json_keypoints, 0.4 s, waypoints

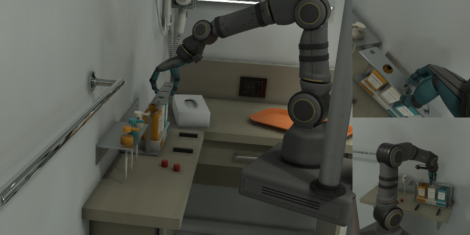R 480 111 167, 3 1 -100, 91 42 3, 35, tips 13 16 104, 18 63 105, 3 63 105. Base. Camera -360 1397 571, 50 -81 -30, -84 -54 5
{"arm": {"points": [477.2, 109.1, 286.7, 455.7, 99.0, 166.0, 505.2, 122.1, 167.6], "thumb": [12.6, 15.7, 104.2], "index": [17.8, 62.8, 104.9], "middle": [3.4, 63.2, 104.9]}, "base": [0.0, 0.0, 0.000]}

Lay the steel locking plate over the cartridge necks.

{"arm": {"points": [500.0, 120.9, 274.1, 486.1, 114.4, 153.5, 522.1, 131.2, 155.0], "thumb": [14.7, 35.5, 99.4], "index": [17.4, 49.9, 102.0], "middle": [3.5, 55.5, 102.9]}, "base": [0.0, -0.1, 0.000]}
